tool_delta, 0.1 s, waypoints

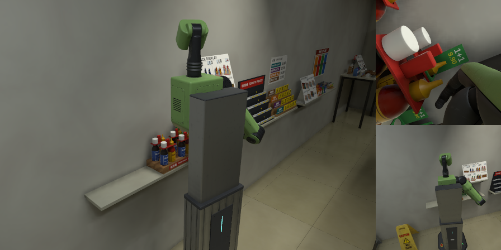R 43 687 1646, 8 85 52, -82 -25 52, 15, tips 15 26 124, 15 68 125, 6 44 74, -10 40 66. Base. Camera 844, 1 36 93, 100 -2 0

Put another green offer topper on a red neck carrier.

R457491573501516530499t500500500i500500500m500500499r500500500 B500500500
